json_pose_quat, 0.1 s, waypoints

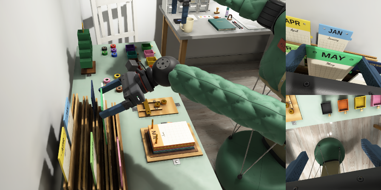R 608 -206 314, 0 0 -100, 0 -100 0, 110. L 986 193 223, 90 -7 -43, -7 -100 0, 104. Camera 1006 752 684, -19 -76 -62, -97 24 1
{"right": {"position": [0.608, -0.206, 0.314], "rotation": [0.001, 1.000, 0.000, -0.001], "gripper": 0.110}, "left": {"position": [0.986, 0.193, 0.223], "rotation": [0.019, 0.844, -0.032, 0.535], "gripper": 0.104}}

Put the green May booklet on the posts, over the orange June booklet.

{"right": {"position": [0.607, -0.206, 0.314]}, "left": {"position": [0.981, 0.195, 0.263], "rotation": [0.018, 0.858, -0.033, 0.512], "gripper": 0.100}}
